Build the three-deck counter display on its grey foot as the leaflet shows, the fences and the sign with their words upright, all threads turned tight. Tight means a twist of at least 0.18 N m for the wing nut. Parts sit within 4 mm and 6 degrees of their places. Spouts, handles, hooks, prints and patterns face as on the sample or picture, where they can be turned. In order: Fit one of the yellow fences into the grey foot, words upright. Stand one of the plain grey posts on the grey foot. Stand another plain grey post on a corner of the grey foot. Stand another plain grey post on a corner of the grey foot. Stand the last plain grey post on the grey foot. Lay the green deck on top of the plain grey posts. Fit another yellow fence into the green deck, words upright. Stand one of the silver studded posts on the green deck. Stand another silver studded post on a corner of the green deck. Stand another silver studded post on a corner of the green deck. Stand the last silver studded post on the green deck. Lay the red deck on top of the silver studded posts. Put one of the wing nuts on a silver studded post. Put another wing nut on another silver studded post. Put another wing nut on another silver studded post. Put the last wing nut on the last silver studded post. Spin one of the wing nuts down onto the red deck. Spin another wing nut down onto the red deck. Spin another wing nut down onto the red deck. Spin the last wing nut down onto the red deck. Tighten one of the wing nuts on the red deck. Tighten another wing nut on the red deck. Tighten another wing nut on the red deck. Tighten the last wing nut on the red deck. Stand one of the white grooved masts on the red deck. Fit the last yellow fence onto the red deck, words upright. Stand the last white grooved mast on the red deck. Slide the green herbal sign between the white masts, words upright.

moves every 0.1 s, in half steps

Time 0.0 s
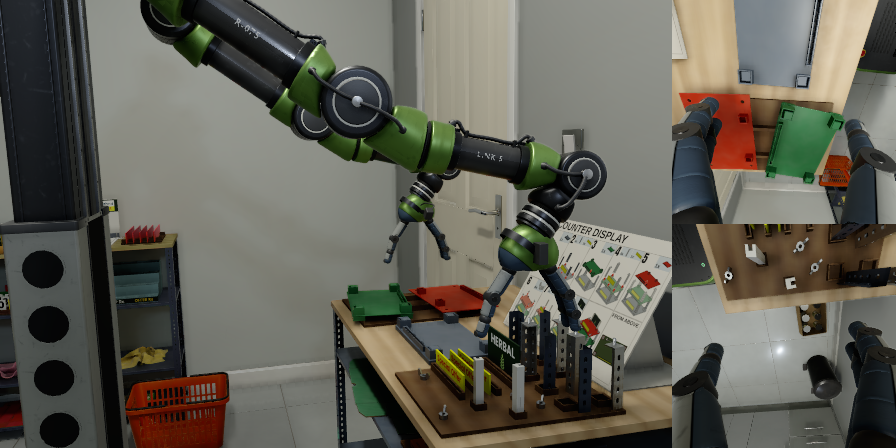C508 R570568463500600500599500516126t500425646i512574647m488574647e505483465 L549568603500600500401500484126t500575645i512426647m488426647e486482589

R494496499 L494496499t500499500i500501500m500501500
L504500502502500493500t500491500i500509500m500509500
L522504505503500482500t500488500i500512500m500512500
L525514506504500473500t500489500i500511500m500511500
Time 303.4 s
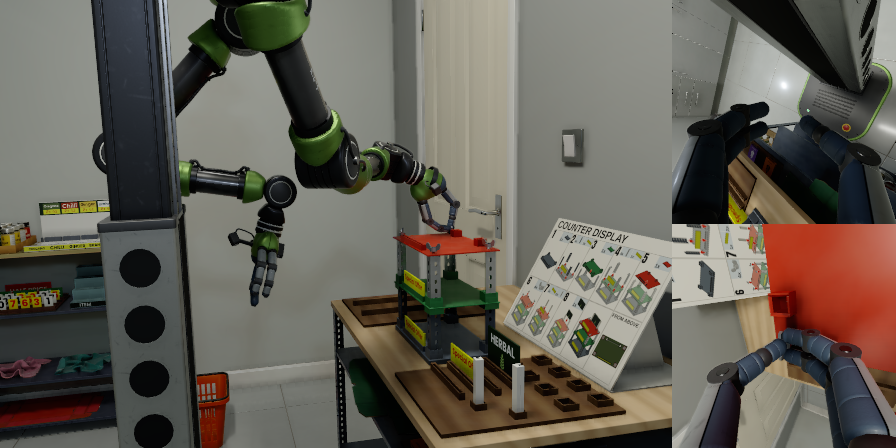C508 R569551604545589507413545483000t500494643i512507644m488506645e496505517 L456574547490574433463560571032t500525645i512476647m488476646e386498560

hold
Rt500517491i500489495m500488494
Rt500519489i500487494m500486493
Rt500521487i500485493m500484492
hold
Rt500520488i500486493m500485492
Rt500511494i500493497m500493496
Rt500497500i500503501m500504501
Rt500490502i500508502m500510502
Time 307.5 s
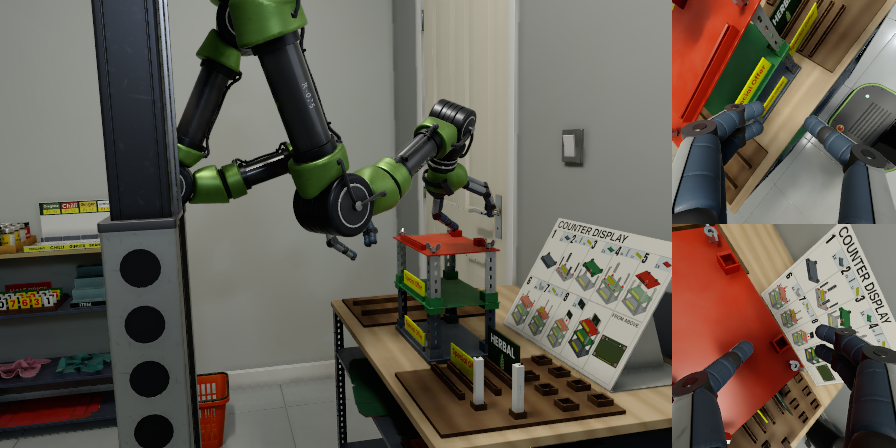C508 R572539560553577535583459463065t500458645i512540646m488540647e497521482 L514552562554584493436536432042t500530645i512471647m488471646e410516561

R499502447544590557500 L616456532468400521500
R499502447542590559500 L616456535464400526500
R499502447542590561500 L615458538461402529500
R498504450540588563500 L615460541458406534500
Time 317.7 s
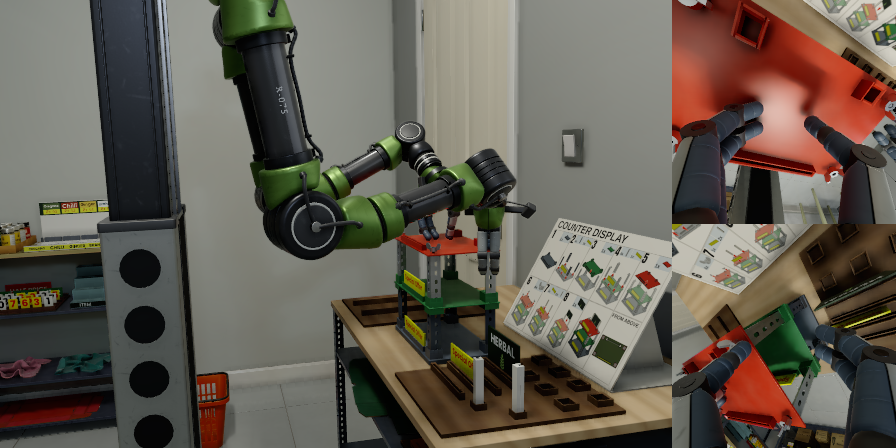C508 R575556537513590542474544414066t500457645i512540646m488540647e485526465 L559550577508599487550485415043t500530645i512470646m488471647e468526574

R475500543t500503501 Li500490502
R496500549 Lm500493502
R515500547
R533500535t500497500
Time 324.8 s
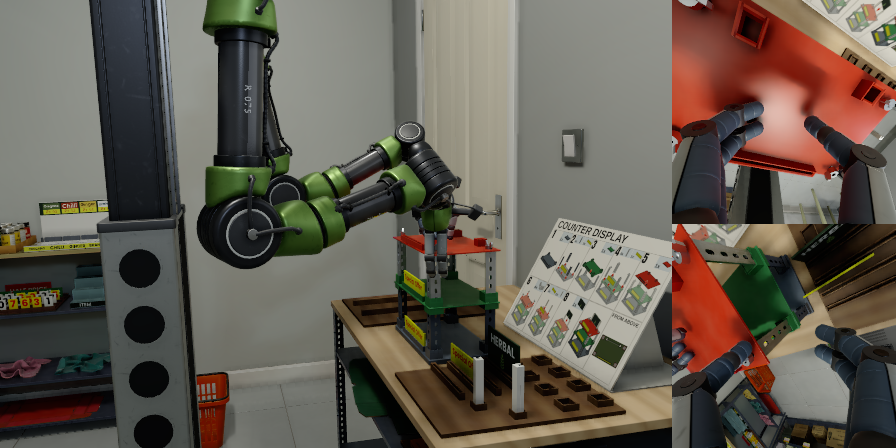C508 R549556532512590542474543414066t500457645i512540646m488540647e463527455 L559551577508599487550484415042t500530645i512471647m488471646e468526574

R459500481
R456500502
R459500520
R475500539t500501501
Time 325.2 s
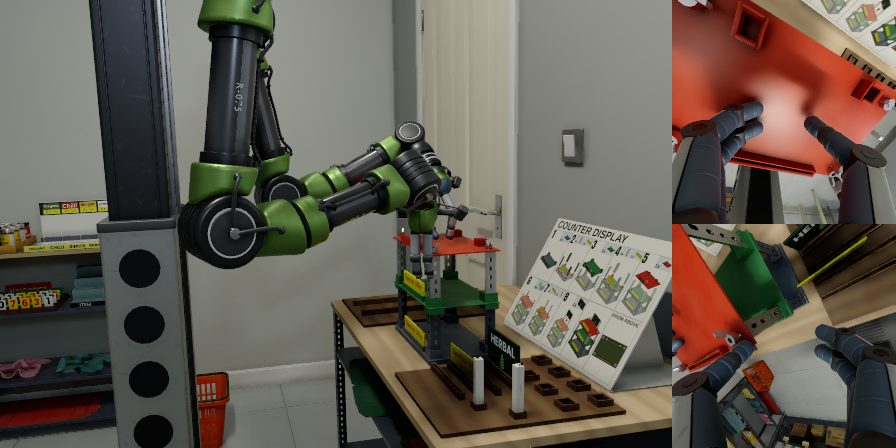C508 R542556532512590541474543414064t500459645i512540646m488540647e457525452 L559550577508599487550484415043t500530645i512470647m488471647e468526574

R489502547
R510502548 Li500491502
R527502543
R540500527t500496500
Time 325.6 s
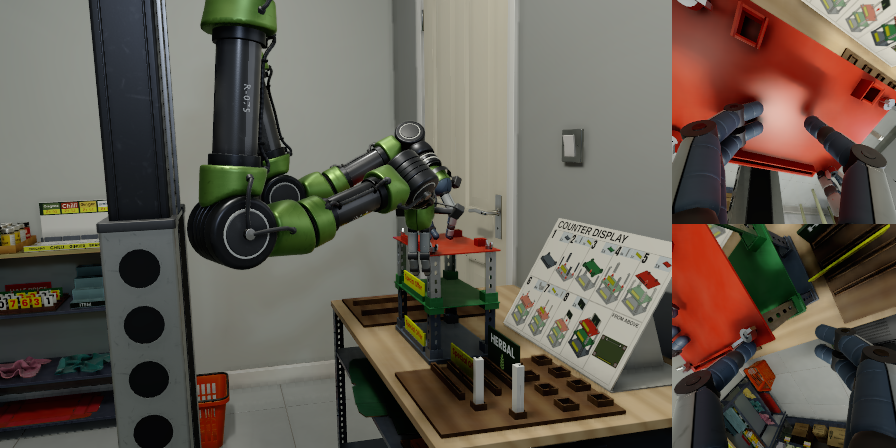C508 R543556539512590541474543414062t500462646i512540646m488540647e461526453 L559550577508599487550484415043t500530645i512471647m488471647e468526574

R547500511
R548500490t500495500 Li500491502
R540500473
R524500460
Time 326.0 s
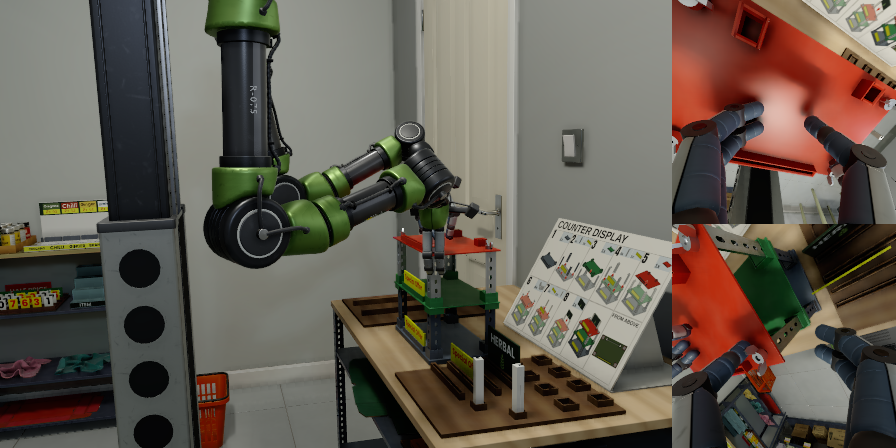C508 R550556538512590542475543413068t500456646i512540646m488540647e466527456 L559550577508599487550484415042t500530645i512471647m488471647e468526574

R504502453
R483502457500500500500t500502500
R469502468
R459500487t500504499
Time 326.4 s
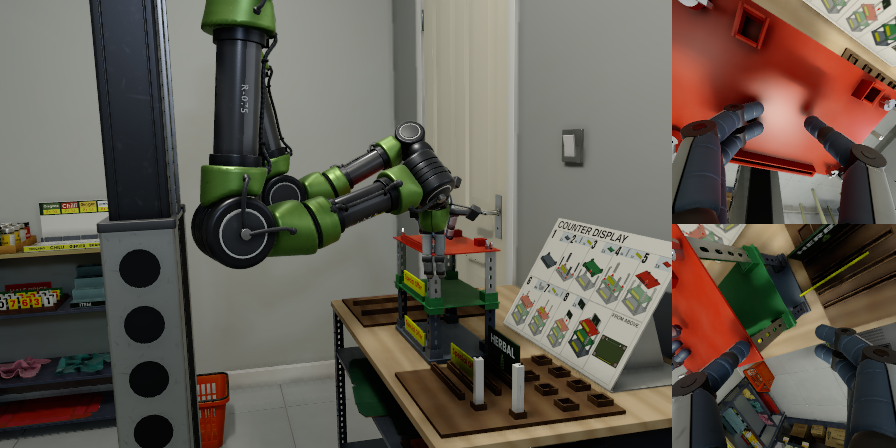C508 R547556531512590542475543414068t500455646i512540646m488540647e461526455 L558550577508599487550484415042t500530645i512471647m488471647e468526574

R455500505t500505499
R460500524
R473502540t500503500
R492502548
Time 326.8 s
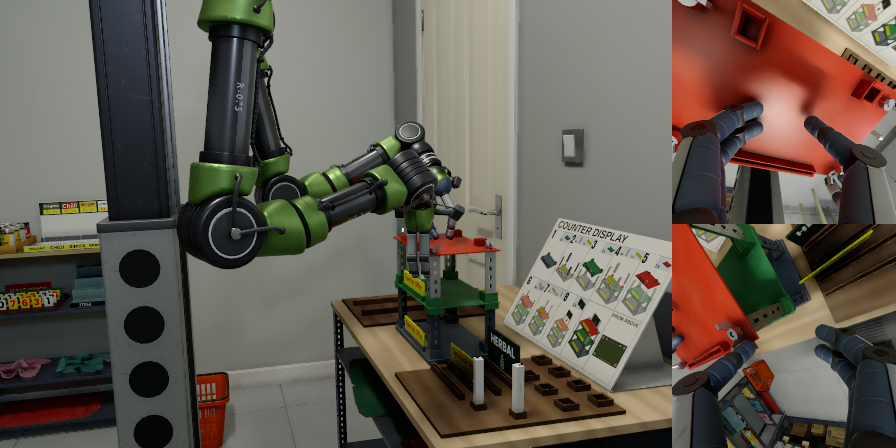C508 R541556534512590542474543414062t500461645i512540646m488540647e457525451 L559550577508599487550484415043t500530645i512471647m488471647e468526574

R510500548t500499500
R529500539
R541500526t500496501
R549502507t500495501 Li500492502
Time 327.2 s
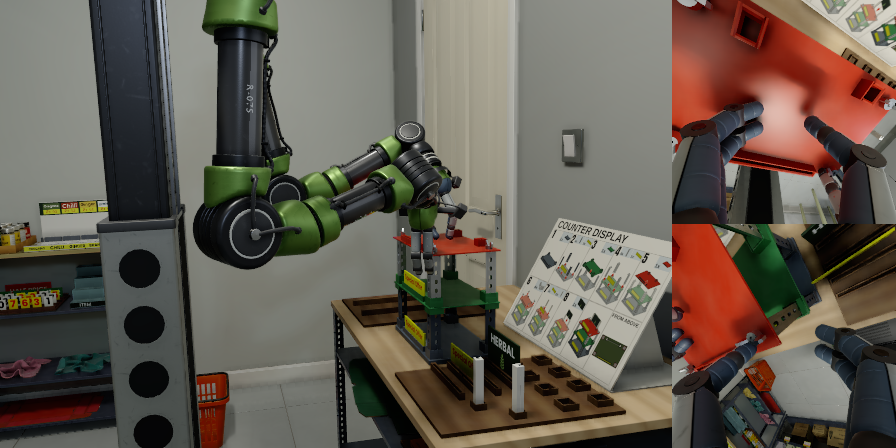C508 R545556540512590542475543413062t500461645i512540646m488540647e463526454 L559550577508599487550484415042t500530645i512471647m488471647e468526574

R550500488t500494501
R537500470
R522500457
R499502454 L497526500
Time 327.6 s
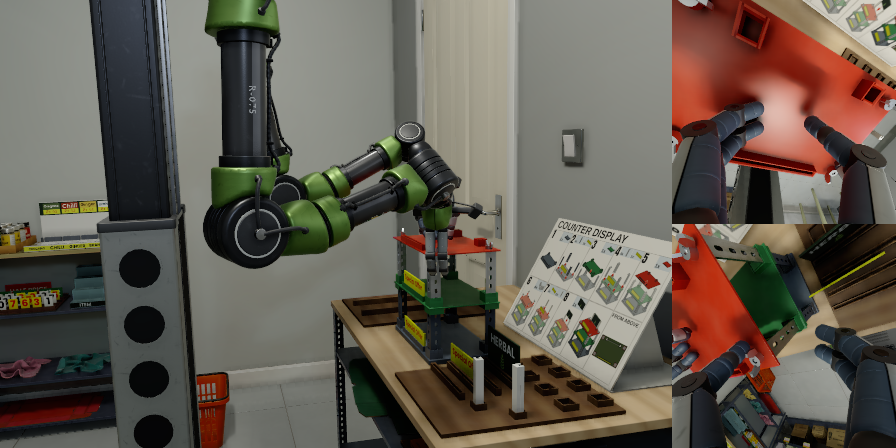C508 R551556535512590542475544414069t500454646i512540646m488540647e465527456 L558551577508599487550484415042t500530645i512471647m488471647e468526574

R482502458t500502500 Li500491502
R467502472t500503500
R457502488t500504500 Lm500488502
R456500510t500505499
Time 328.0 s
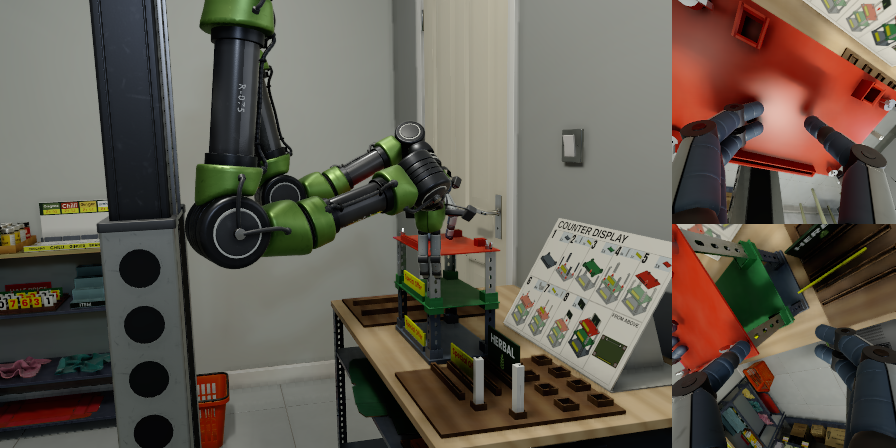C508 R545556531512590542474543414067t500456646i512540646m488540647e459526454 L558551577508599487550484415042t500530645i512471646m488471646e468526574

R462500526t500505499
R476500540
R492500548
R515500547
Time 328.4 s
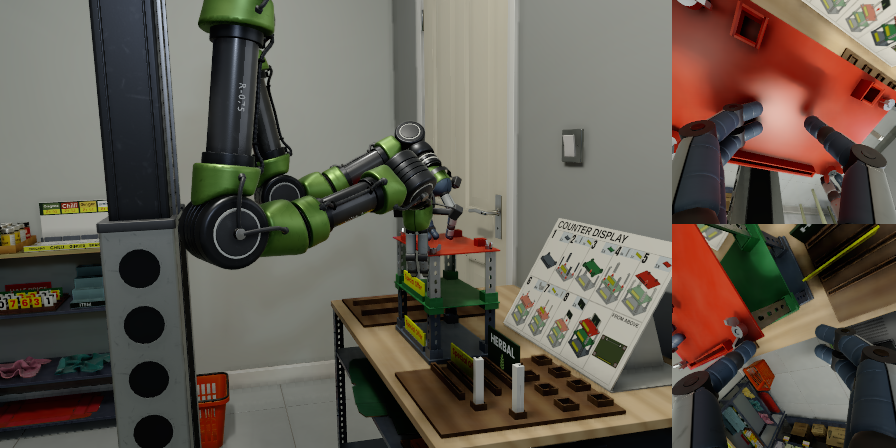C508 R541556536512590542474543414061t500462645i512540646m488540647e458526451 L559551577508599487550484415043t500530645i512470646m488470646e468526574

R531500539t500498501 Lm500490503
R542502523t500496501
R548502505 Li500493503
R544502485t500496500
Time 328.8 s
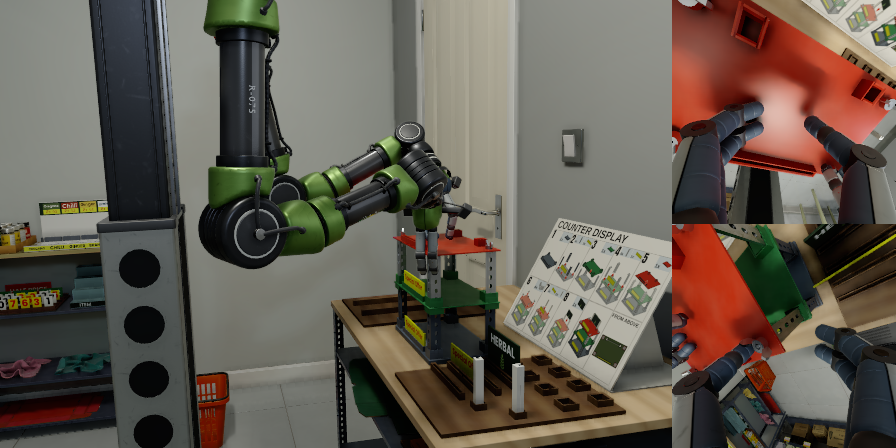C508 R547556540512590542475543413064t500459646i512540646m488540647e464527455 L558551577508599487550484415042t500530645i512471646m488471646e468526574

R536500468t500497500
R519500457
R501500453 Li500491503m500488503
R479502461
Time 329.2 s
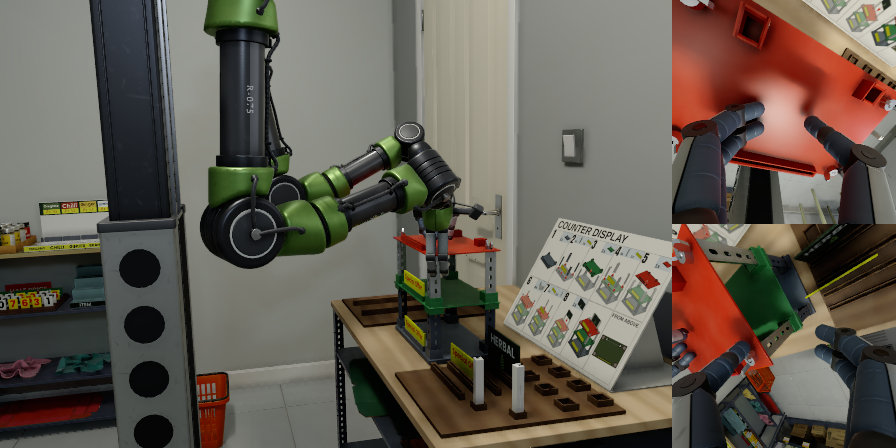C508 R550556533512590542475544414068t500455646i512540646m488540647e464527456 L558551577508599487550484415041t500530645i512472646m488472646e468526574

R465500472t500503500
R457502491t500504500 Li500491503m500488503
R456500510
R464502529t500504500 Lm500488503
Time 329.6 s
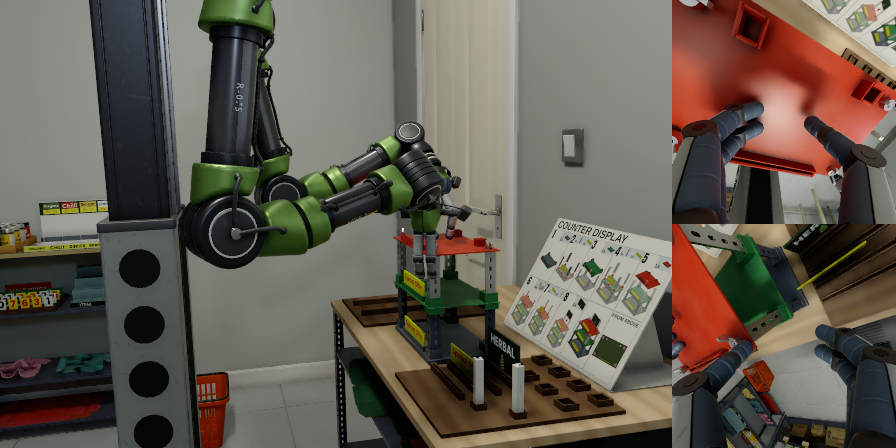C508 R543556531513590542474543414065t500459646i512540646m488540647e458526452 L558550577508599487550484415042t500530645i512471647m488471647e468526574

R475500543 Li500491502m500488503
R498500548
R518500547
R534502536t500497500
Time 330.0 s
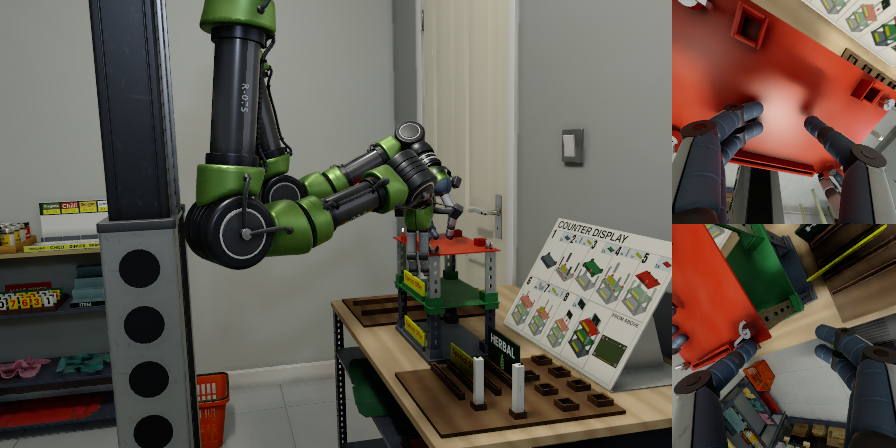C508 R543556538512590542475543414061t500462645i512540646m488540647e460526452 L559550577508599487550484415043t500530645i512470647m488471647e468526574

R543502522t500496500
R546500499t500495500
R542500482t500495500
R531500481
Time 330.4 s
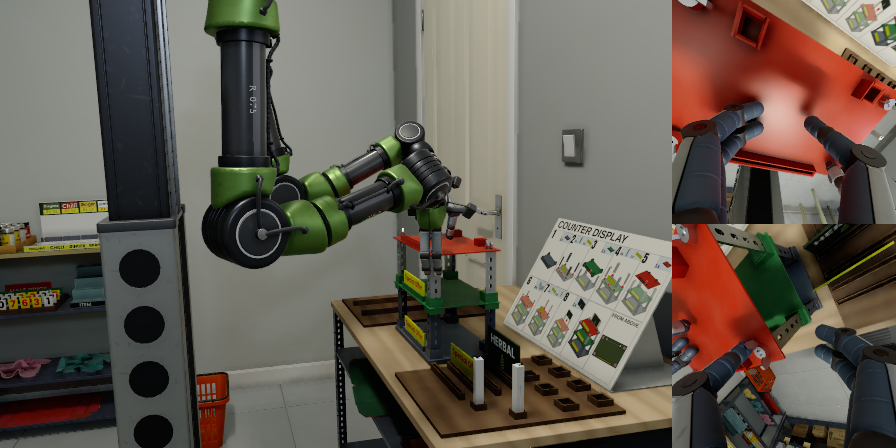C508 R549556538512590542475543413067t500457645i512540646m488540647e465527456 L559550577508599487550484415042t500530645i512471647m488471647e468526574

R517502486 Lm500488502
hold
Rt500502500
hold
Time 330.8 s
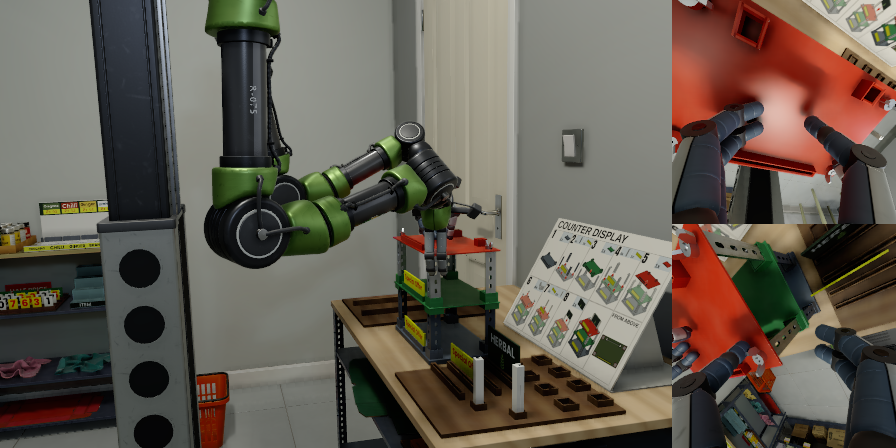C508 R550556537512590542475543414068t500455645i512540646m488540647e466527456 L558551577508599487550484415042t500530645i512471646m488471646e468526574

Rt500503500
Rt500504500
hold
R502500499t500505500
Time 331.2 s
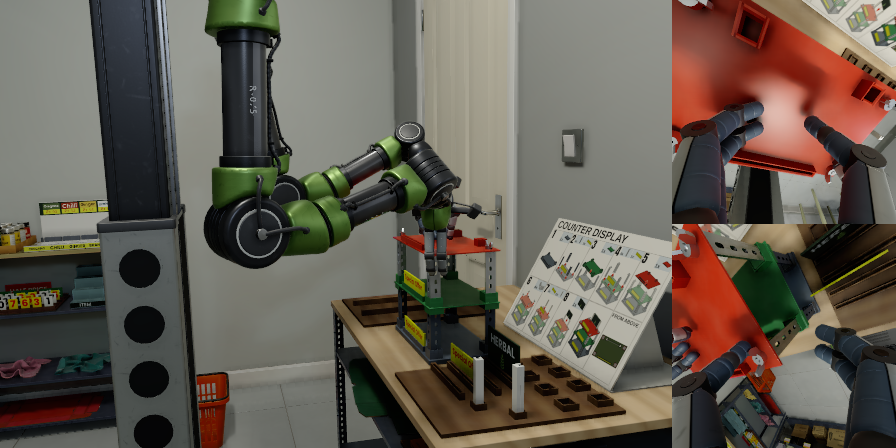C508 R550556537512590542475543414067t500456645i512540646m488540647e466527456 L558551577508599487550484415042t500530645i512471646m488471646e468526574

R502500496
R504500492t500505500 Lm500487503
R503502487
R502502486
